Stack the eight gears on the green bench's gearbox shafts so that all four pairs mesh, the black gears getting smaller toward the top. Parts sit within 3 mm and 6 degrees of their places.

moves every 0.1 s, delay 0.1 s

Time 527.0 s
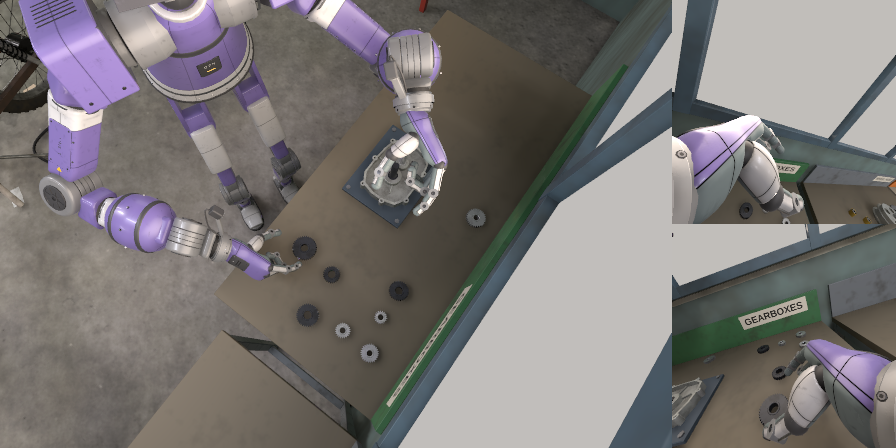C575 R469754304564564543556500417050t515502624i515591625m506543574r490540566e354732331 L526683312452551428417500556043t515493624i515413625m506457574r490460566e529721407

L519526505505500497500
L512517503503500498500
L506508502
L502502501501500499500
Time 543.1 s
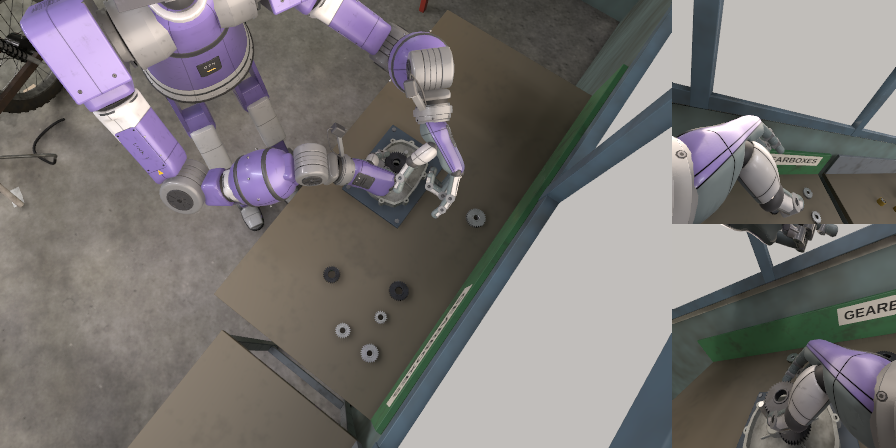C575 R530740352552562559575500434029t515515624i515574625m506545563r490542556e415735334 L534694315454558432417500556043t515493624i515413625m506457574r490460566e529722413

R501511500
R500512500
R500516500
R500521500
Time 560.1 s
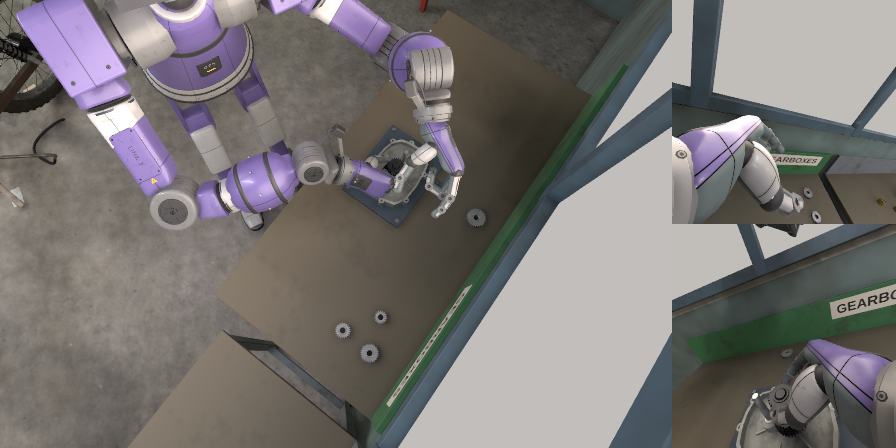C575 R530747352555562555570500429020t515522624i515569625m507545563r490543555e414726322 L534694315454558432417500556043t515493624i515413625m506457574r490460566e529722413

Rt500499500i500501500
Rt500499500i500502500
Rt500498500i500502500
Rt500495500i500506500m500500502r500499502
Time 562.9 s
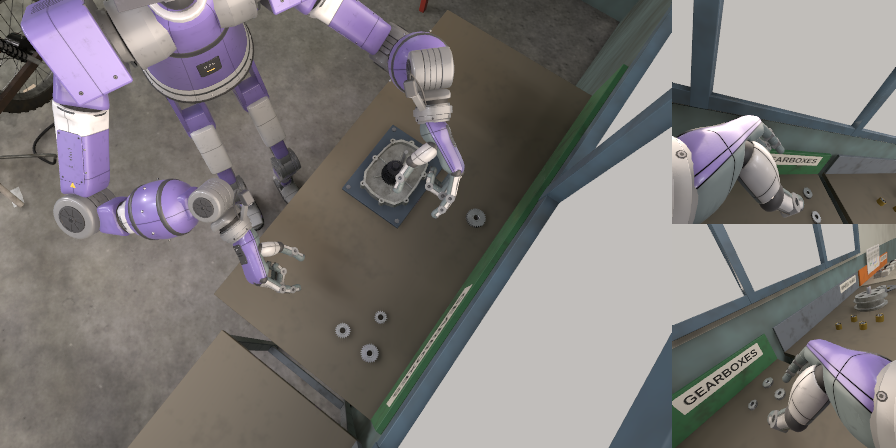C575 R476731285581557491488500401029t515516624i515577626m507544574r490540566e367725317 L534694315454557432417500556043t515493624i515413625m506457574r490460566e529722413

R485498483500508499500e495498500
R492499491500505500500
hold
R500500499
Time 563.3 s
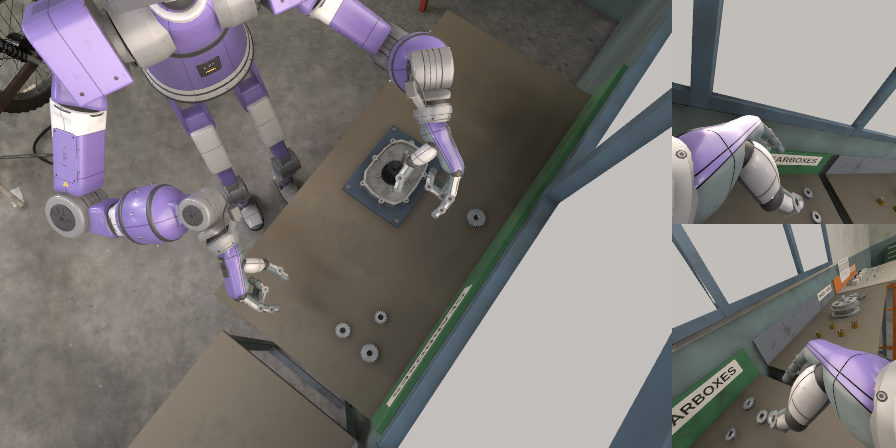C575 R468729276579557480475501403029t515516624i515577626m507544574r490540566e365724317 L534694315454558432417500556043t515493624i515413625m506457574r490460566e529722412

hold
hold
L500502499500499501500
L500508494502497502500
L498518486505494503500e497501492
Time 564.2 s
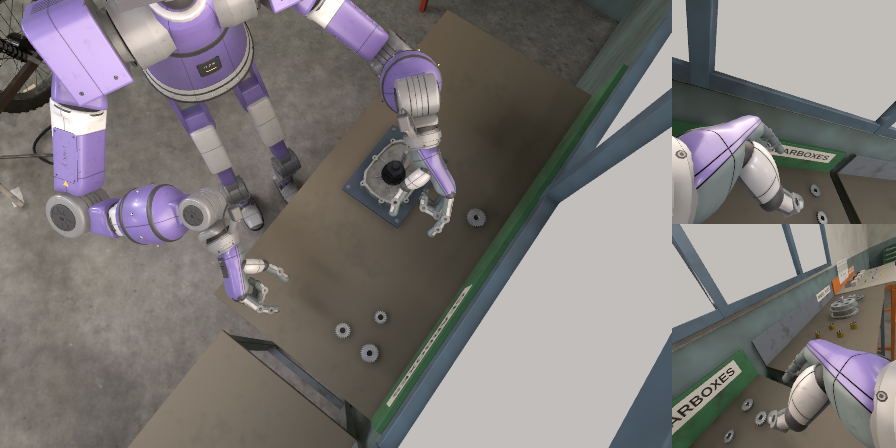C575 R468730276579558480475501403029t515516624i515577626m507544574r490540566e365724317 L532708304462562432409487539043t515493624i515413625m506457574r490460566e525724404

L484537472505479498500e486504475
L482531475502480495500e485504475
L481523478499482493500e485503477
L481515481496485492500e486501479
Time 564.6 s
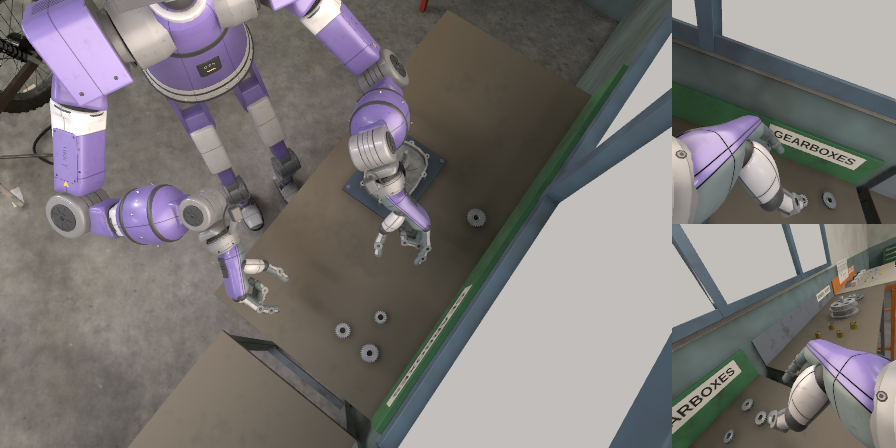C575 R468730276579557480475500403029t515516624i515577626m507544574r490540566e365724317 L526724292485567427401489509043t515493624i515413625m506457574r490460566e519726393

L482509485494488492500e489501483
L485504490494492494500e492500488
L491501495496495496500e495500493
L496500497
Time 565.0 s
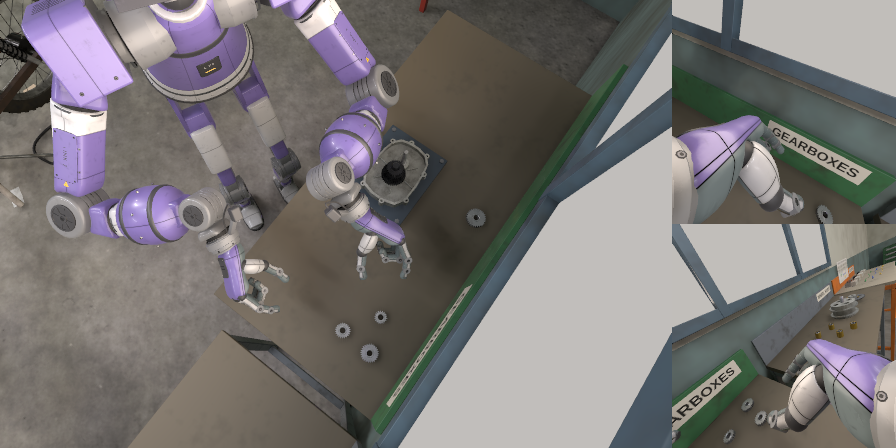C575 R468730276579557480475501403029t515516624i515577626m507544574r490540566e365724317 L521727287503563422400498495043t515493624i515413625m506457574r490460566e516726389

hold
L500499500
hold
Lt500498500i500502500
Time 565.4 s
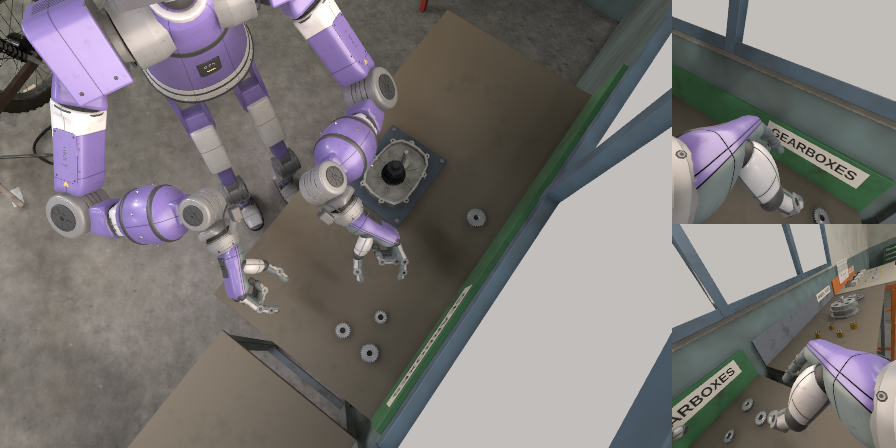C575 R468730276579557480475500403029t515516624i515577626m507544574r490540566e365724317 L520727286506561421400500493043t515493624i515413625m506457574r490460566e515726387

R495500497 L498506499500498500500t500494500i500506500
R488500493 L495514497500495500500t500494500
R477500488 L490525493500490500500t500495500i500506500
R469500483 L486534490500486500500t500496500i500505500
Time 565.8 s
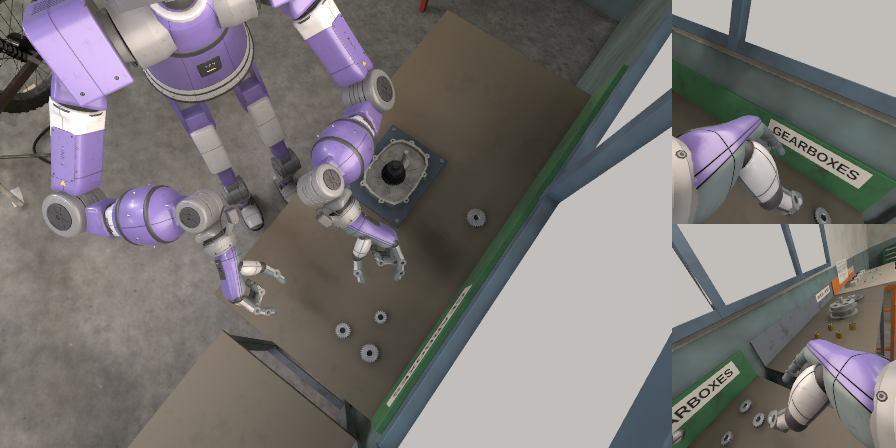C575 R465730274579557480475500403030t515516624i515577626m507544574r490540566e359722317 L519731285510561422401500487035t515488624i515419625m506457574r490460566e510728385

R466500481e465479503 L484540489500485499500t500497500e467508481
R466500481e466477503 L486542489500484499500t500497500e466504479
R473500484e473481504 L493541489500486500500t500497500i500504500e470501481
R482501490 L502538489500491500500t500501500i499500500
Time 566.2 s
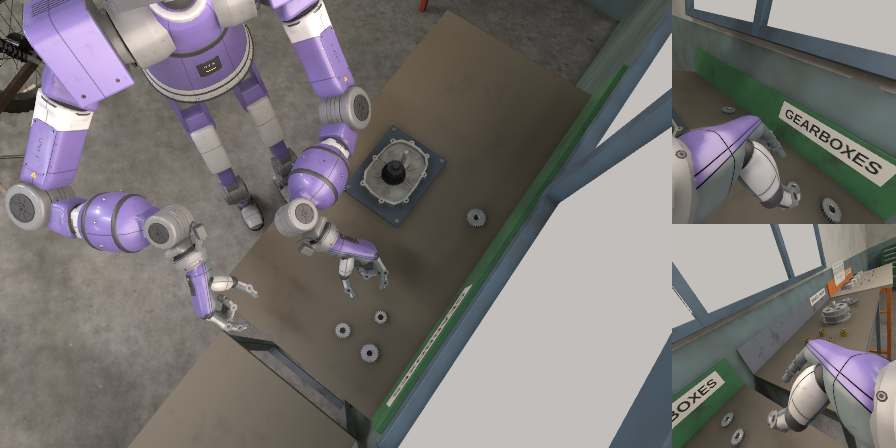C575 R452729267579557480475500403029t515516624i515577626m507544574r490540566e348715318 L514747280526561425405500467030t515485624i515423625m506457574r490460566e499731378

R490500494 L508529492t500498500i500502500
L509517496500499500500t500499500i500499500
L507509498
L504504498
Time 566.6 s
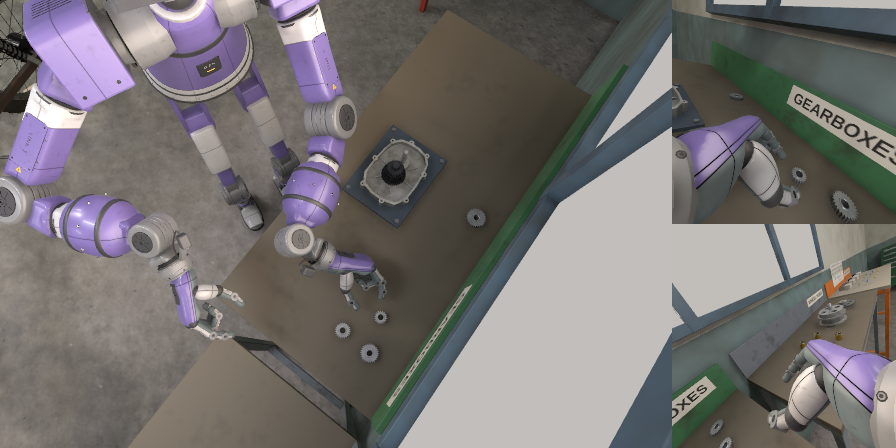C575 R447730264579557480475500403029t515516624i515577626m507544574r490540566e343712319 L516759277532561428409501459027t515483624i515425625m506457574r490460566e493730374

L501502499
L500501500
hold
hold
hold
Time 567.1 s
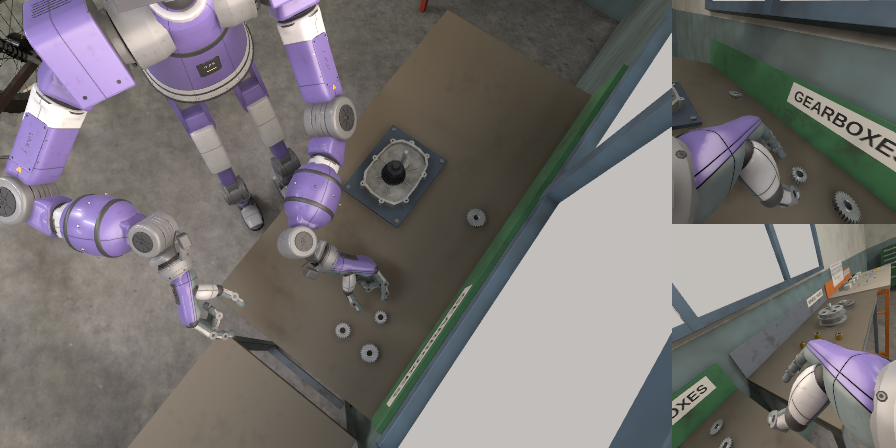C575 R447730264579557480475500403029t515516624i515577626m507544574r490540566e344712319 L517761277532561428409500460028t515483624i515424625m506457574r490460566e493730374

L506505495
L511510490t500498500i500502500
L511510488t500497500
L509509489t500493499i500507499m500500498r500500498
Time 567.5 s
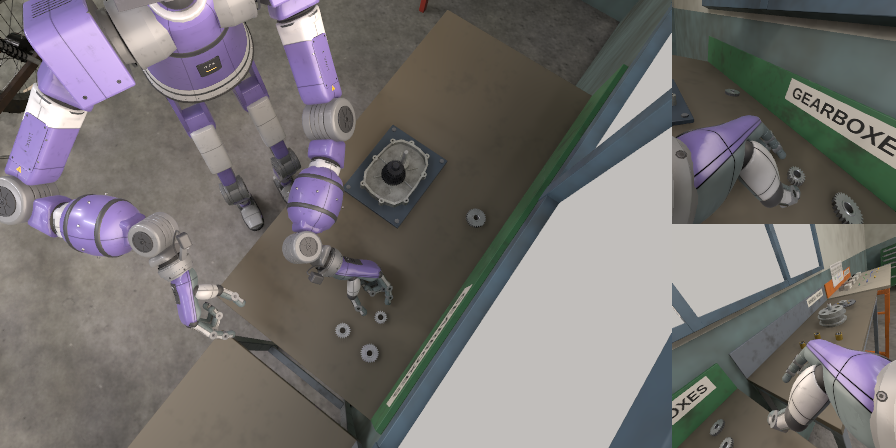C575 R447730264579557480475500403029t515516624i515577626m507544574r490540566e344712319 L521764273532561428409500459026t515481624i515425625m506457574r490460566e491728371

L506507490t499500500i499500500m500499500r500500501e498490489
L505506492t500496500i500504500m500500499r500500499e499490489
L503505495t500500501i500500501m500500501r500500501e499493493
L500505498t500497500i500504500m500500501e500496497
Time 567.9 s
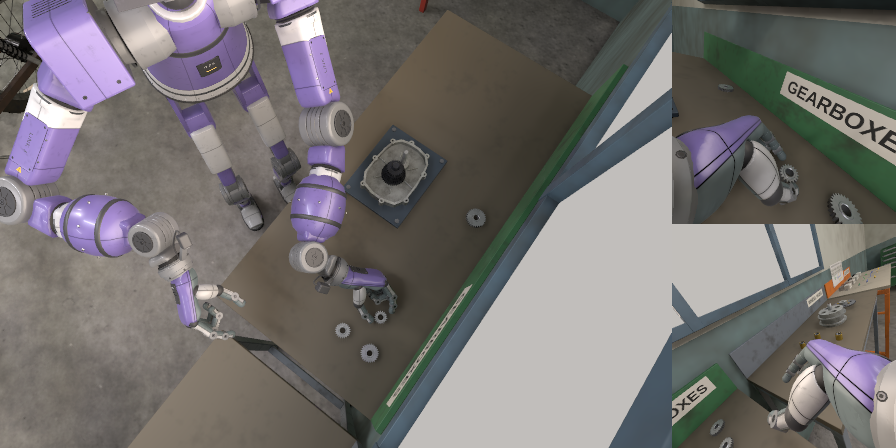C575 R447730264579557480475500403029t515516624i515577626m507544574r490540566e344712319 L523767270532561428409500459020t515478624i515428625m506457573r490460565e491724367

Lt500496500i500505500
L500503501
Lt499496500i500505500
Lt499496500i500505500
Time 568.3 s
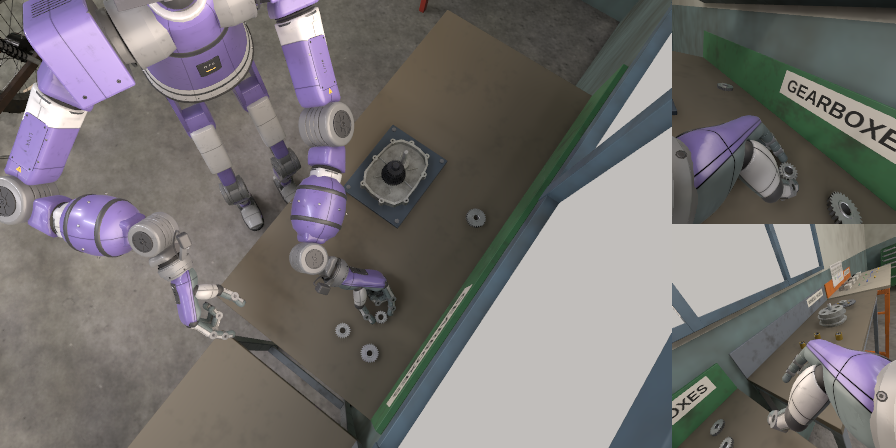C575 R447730264579557480475500403029t515516624i515577626m507544574r490540566e344712319 L523767270532561427409501460016t516475624i516431626m506456574r490460566e491724366

R500500500 Li500506500
Lt499496500i500506500
Lt498500500i499503499
Lt499496499i500506498r500500499
Lt499491498i500510497m500500497r500500497
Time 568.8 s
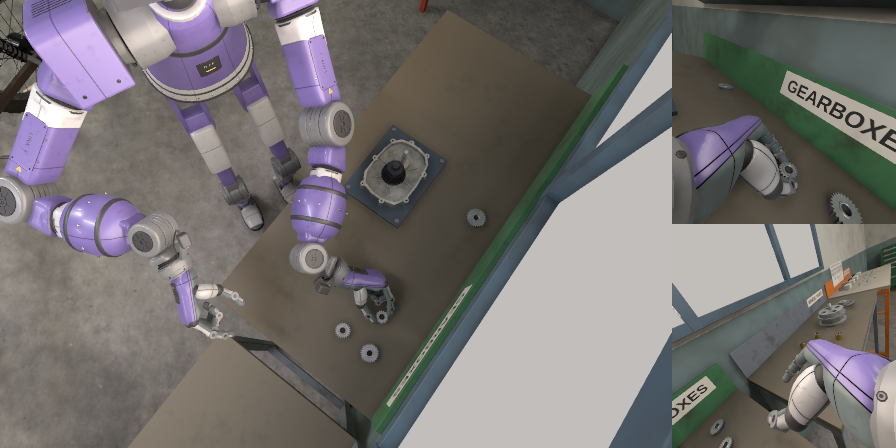C575 R447730264579557480475500403029t515516624i515577626m507544574r490540566e343712319 L523767270533561428409501459012t516472625i516434626m506456574r490460566e491724366

L500501500t499488497i501512497
L500499500m500500497r500500497
L500494500t500488497i502512497m500500497r500500497
L500486500t500490497i501510497m500500497
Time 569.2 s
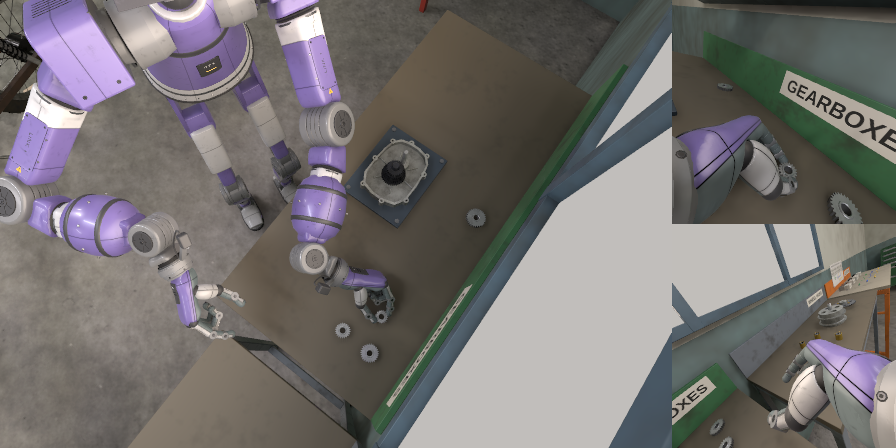C575 R447730264579557480475500403029t515516624i515577626m507544574r490540566e343712319 L523766270532561428409500460011t515472624i515436626m506456571r490460562e491724367

L499478502t501493498i501506498m500500497r500500497
L499471503t501494499i501505499m500500497
L498465505i501505499m500500497r500499498
L497460507i501506499e515497504
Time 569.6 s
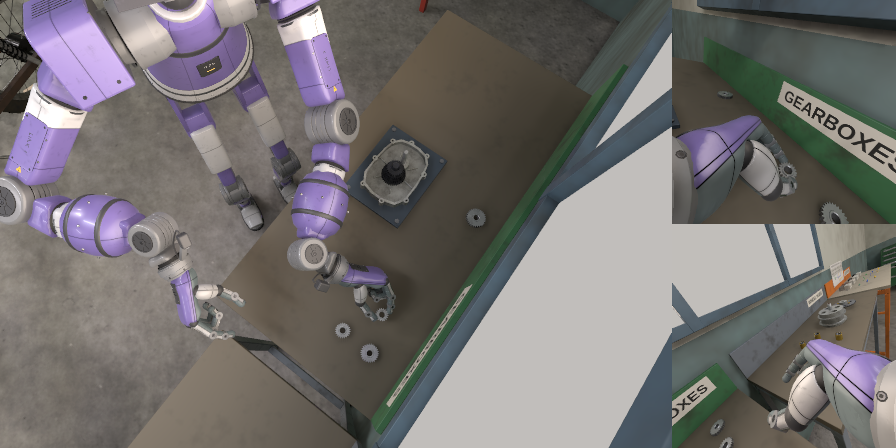C575 R447730264579557480475500403029t515516624i515577626m507544574r490540566e343712319 L523758271532561428409500460011t516472624i515436625m506456567r490460559e494724368

L496458509t501493498i501508498e515495503
L496456510t501491498i501509498r500499499e513494501
L496459509t501490497i501510497m500499498e510493500
L497464508t500489497i501511497r500499498e507493498
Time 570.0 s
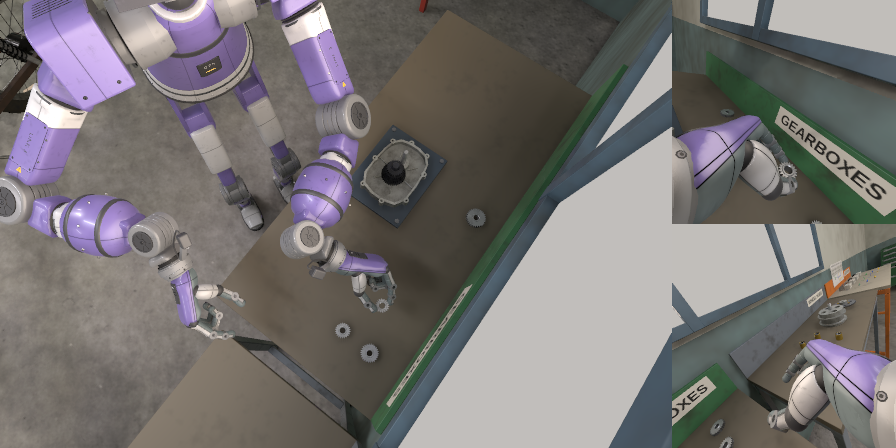C575 R447730264579557480475500403029t515516624i515577626m507544574r490540566e343712319 L521737275532561428408500460011t516472624i515435626m506456565r490458558e501722370

L498474505t501488497i502512497e505494498
L499483504m500500499
L499493502t501490497i502510497
Lt500494498i500507498
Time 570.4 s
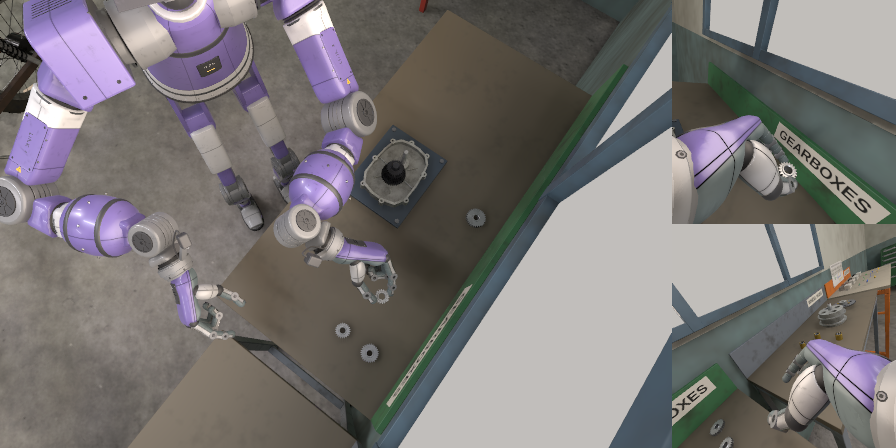C575 R447730264579557480475500403029t515516624i515577626m507544574r490540566e343712319 L520727277532561428409500460011t516471624i516436626m506455564r490457556e503720369

L500500500t500495499i500506499m500500501r500500501
Lm500501502r500501502
Lm500501503
L500500499i501506498r500501502e489508501
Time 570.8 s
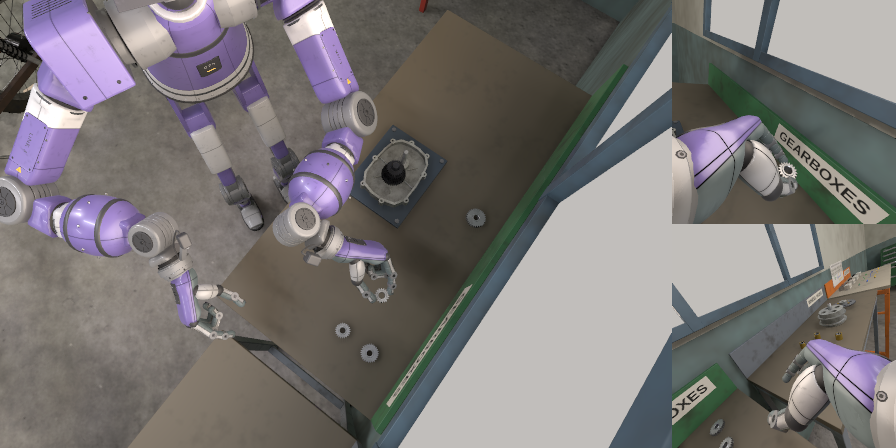C575 R447730264579557480475500403029t515516624i515577626m507544574r490540566e343712319 L520727277532561428409500460011t516472624i515435626m506456564r490458558e503720369

Le478515501
Lt501493498r500500501e473518502
Lt501494499e471516502
Lt501493499e469514501
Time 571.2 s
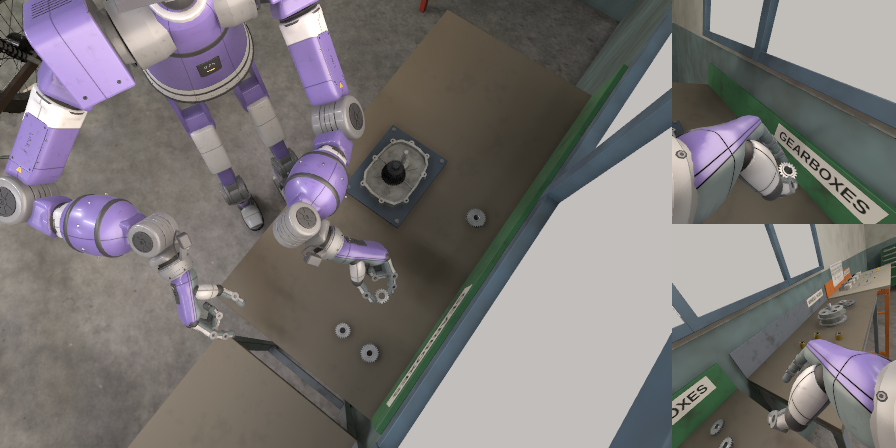C575 R447730264579557480475501403029t515516624i515577626m507544574r490540566e343712319 L520727277532561428408500460011t516472624i515436626m506456566r490459559e496725369

Lt500492498i501508498r500500499e470511500
Lt500493499i501506499
Lt500492498i501508498
Lt501495499i501506499e496501500
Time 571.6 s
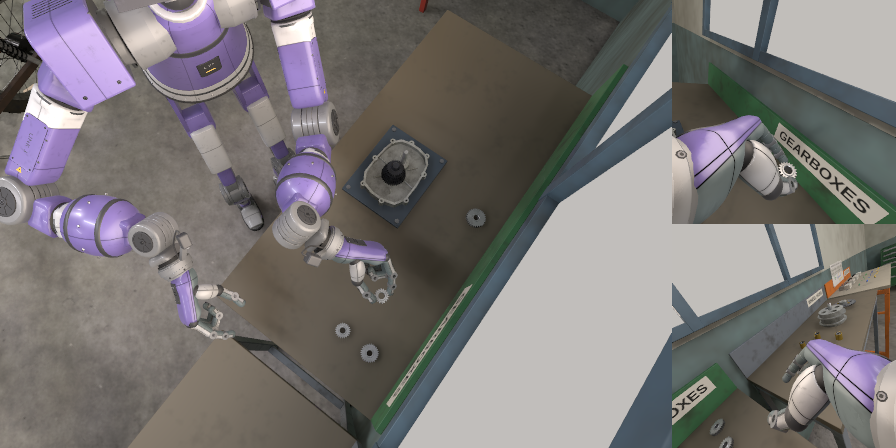C575 R447730264579557480475501403029t515516624i515577626m507544574r490540566e343712319 L520727277532561428408500460011t516472624i515435626m506456566r490459559e484730369

Lr500500501
hold
L501500502
L507501509500503500500e515505511
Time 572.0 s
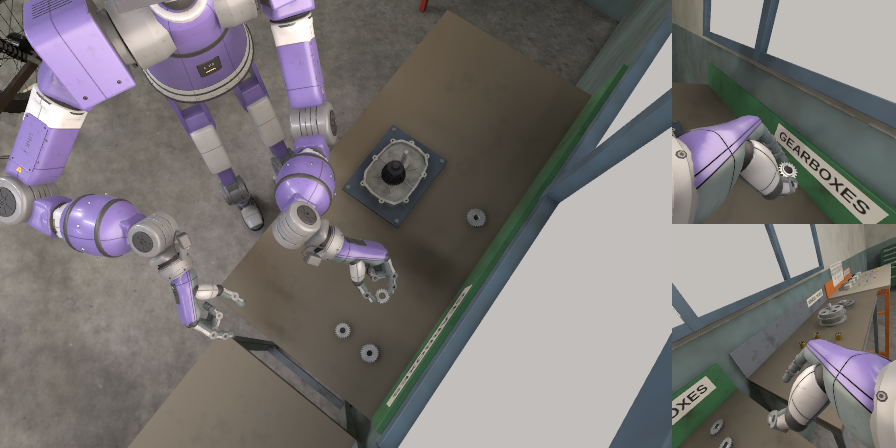C575 R447730264579557480475500403029t515516624i515577626m507544574r490540566e343712319 L520727277532561428409501460011t516472625i515435626m506456566r490459559e483730369

L514503518500508501500e531509523
L523504527500513501500t500494498i501507498e540514538
L528505534500516500500e539516548
L531504538500517500500e539514555
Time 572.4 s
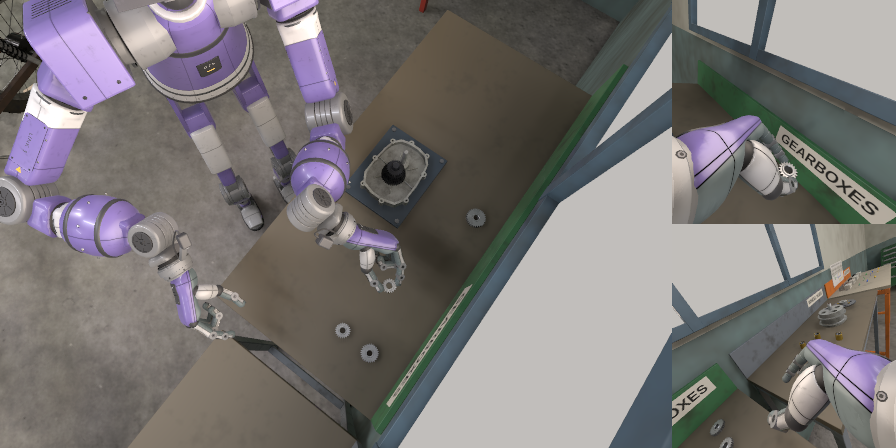C575 R447730264579557480475500403029t515516624i515577626m507544574r490540566e343712319 L525728284524561425405500470011t516472624i515435626m506456566r490459559e494734379

L532504539500518500500t500494499i500505499e537507558
L532504539500518500500e536500561
L533504540500518500500e536493563
L532505539500518501500e534486563
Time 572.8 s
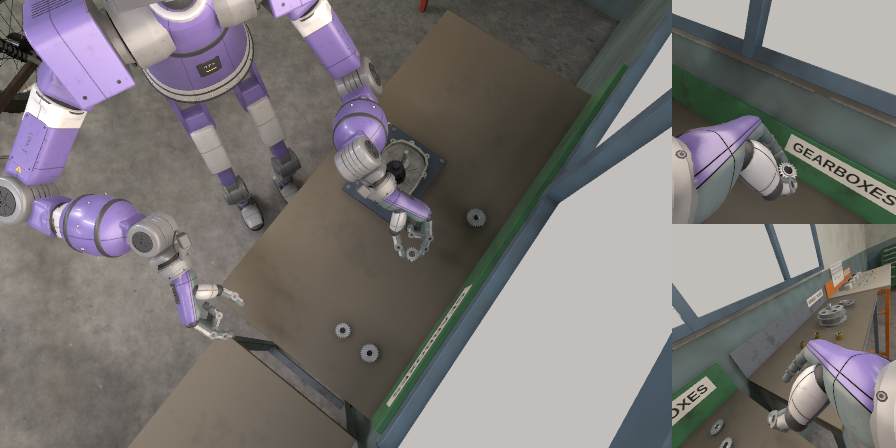C575 R447730264579557480475500403029t515516624i515577626m507544574r490540566e343712319 L539730303501561421400500500011t516472624i515435626m506456566r490459559e514736412

L530505538500518501500e531477563
L527505539499519500500t500493498i501508498
L522505539500518500500t500492498i501509498m500499499r500499499
L518506541500518501500t500491498i501510498m500499498r500499498
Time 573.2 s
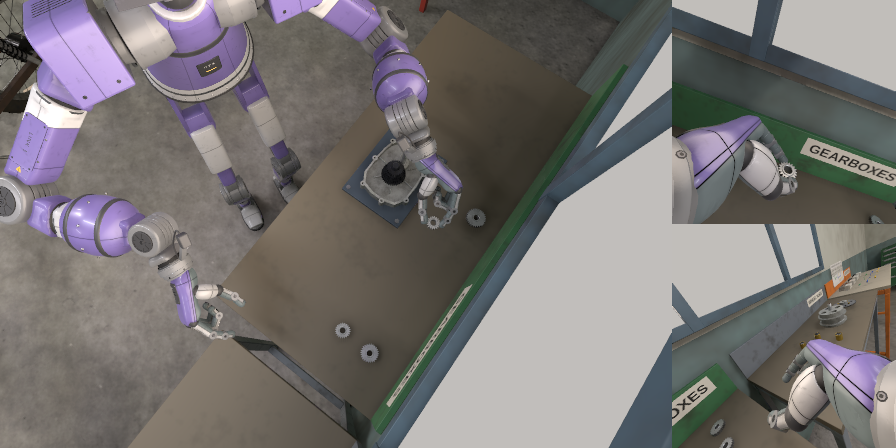C575 R447729264579557480475500403029t515516624i515577626m507544574r490540566e343712319 L549732319481561423403500524011t516472624i515435626m506456566r490459559e523728432

L515506542500517501500t501490498i502511497r500499498
L510506544500511501500t501489497i502512496m500500498r500499498
L504506547500506501500t501488497i502512496e496467543
L495508549e480489542
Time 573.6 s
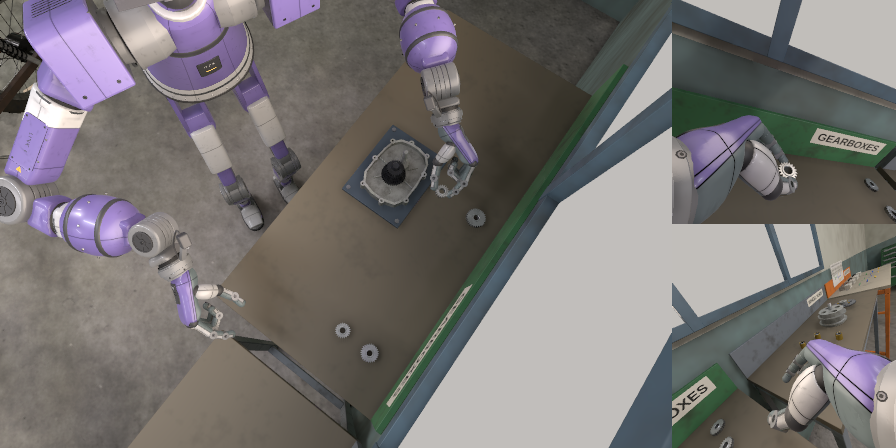C575 R447730264579557480475500403029t515516624i515577626m507544574r490540566e343712319 L555735340463561430411500546011t516472624i515436625m507455564r490457557e529704460

L490510551500501500500r500500499e470498543
L486509548
L484509544
L486507533
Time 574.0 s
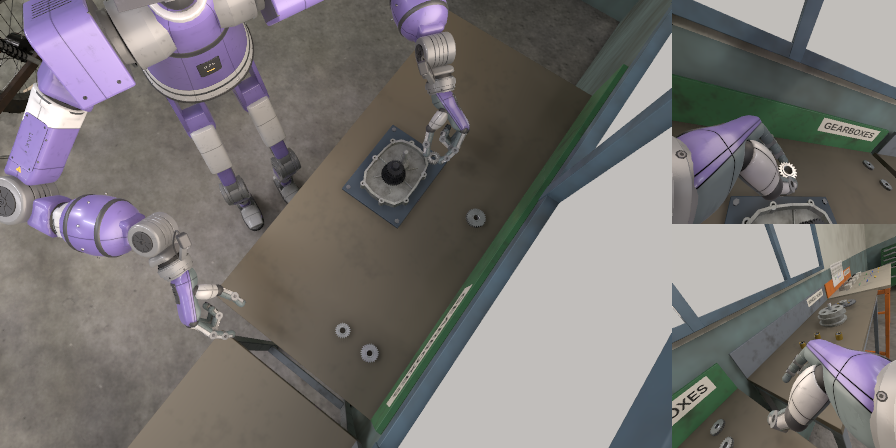C575 R447730264579557480475500403029t515516624i515577626m507544574r490540566e343712319 L550738361462561430412500548011t516472624i515436625m507455563r490457556e515703476

L491505521
L496503510
L498502505t501491498i501508498
Lt501494499i501505499m500500501r500500501
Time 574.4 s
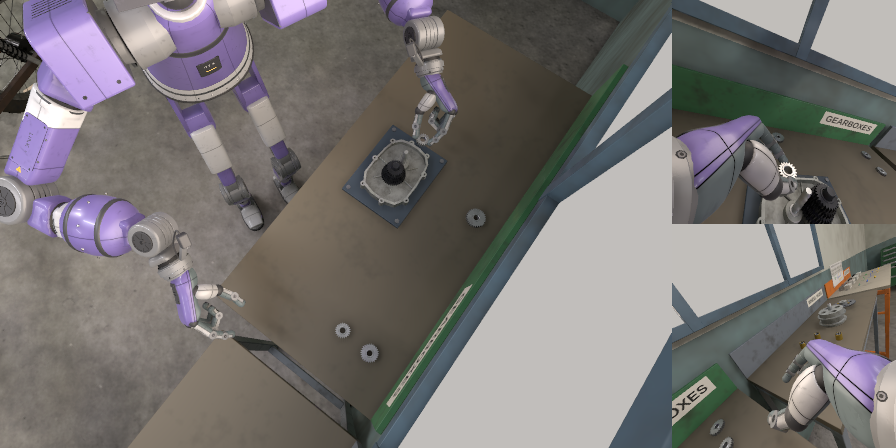C575 R447730264579557480475500403029t515516624i515577626m507544574r490540566e343712319 L546740368462561430412500548011t516472624i515436625m507455563r490457556e510703480

L499501501m500500502r500501502
Lm500500503r500501503
hold
hold
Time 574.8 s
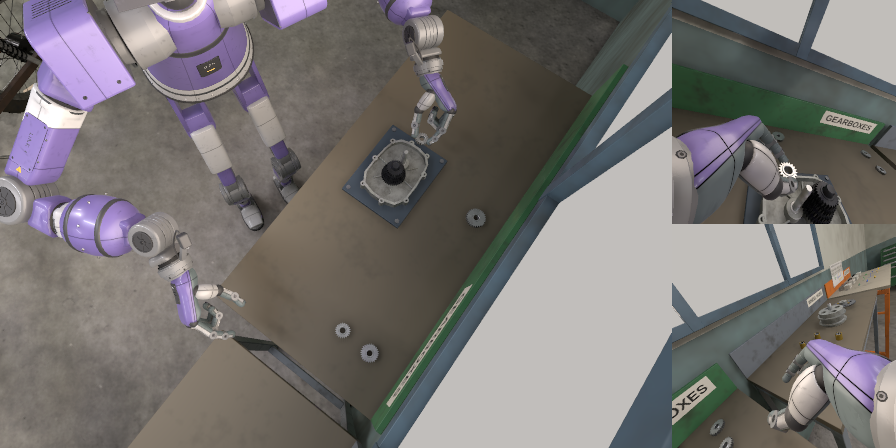C575 R447730264579557480475500403029t515516624i515577626m507544574r490540566e343712319 L546740369462561430412500548011t516472625i515435626m507456566r490458558e510703481

hold
hold
L493501495
L486502490
L481503487
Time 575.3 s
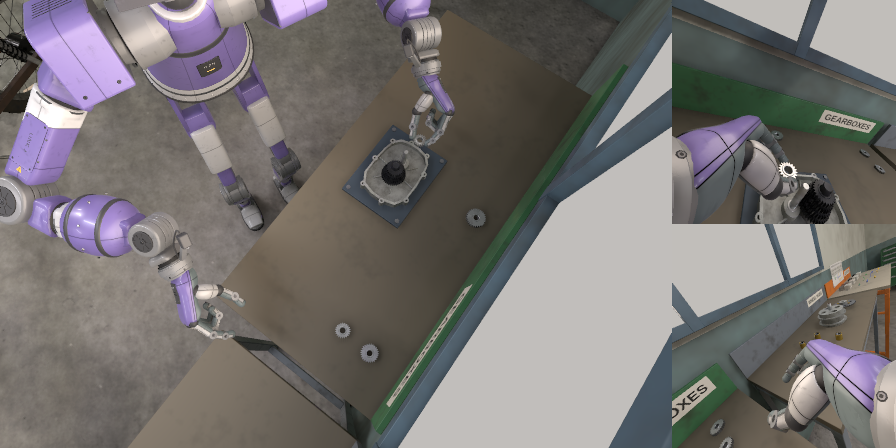C575 R447730264579557480475500403029t515516624i515577626m507544574r490540566e343712319 L543741367462561430412500548011t516472625i515435626m507456566r490458559e509705480

L480504487
L487505491
L492506495
L497507498
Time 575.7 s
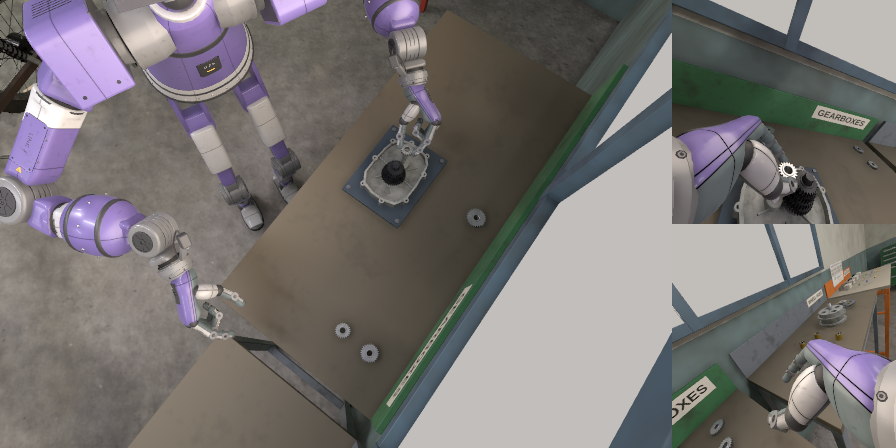C575 R447730264579557480475500403029t515516624i515577626m507544574r490540566e343712319 L537743363462561430412500548011t516472625i515435626m507456566r490458559e506712478

L499509499
L499515500t500494498
L499519500i500507498
L499521500t500493498i501509498
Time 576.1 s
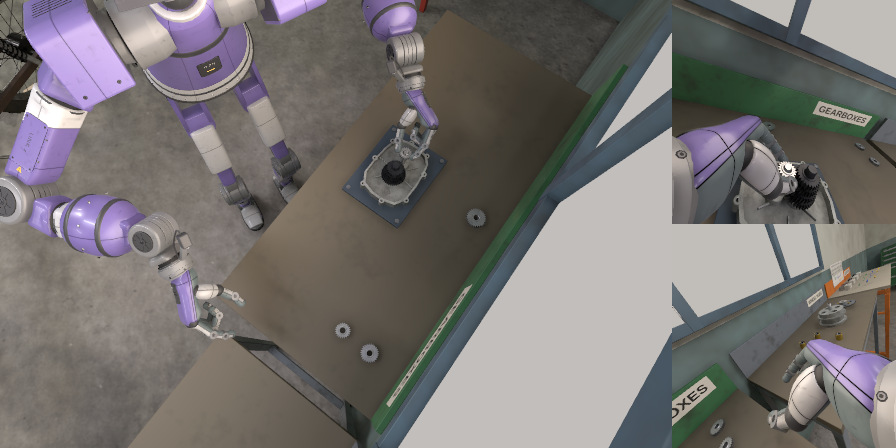C575 R447730264579557480475500403029t515516624i515577626m507544574r490540566e344712319 L537749362462561430412500548011t516471624i515434626m507456566r490458559e506713477

L500522500i501510497m500500499r500500499
L500520500t501491498i502511497m500500498r500500498
L499516500t501493498i501509498
L499510500t500498500i500503500m500500501r500500501
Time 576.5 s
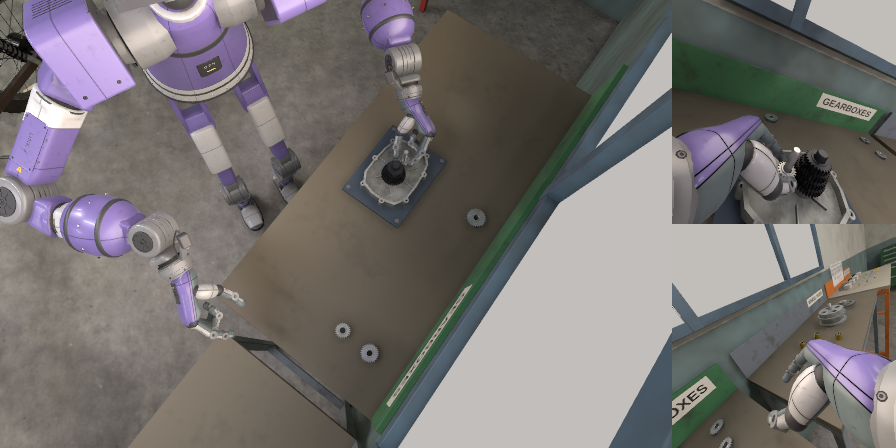C575 R447730264579557480475500403029t515516624i515577626m507544574r490540566e343712319 L537757362462561430412500548011t516471624i515435626m507455564r490458557e506715476

Lt500501500i500499500
L499502500t500502500i500499500
Lt500502500i500498500
Lt500503500i500498500
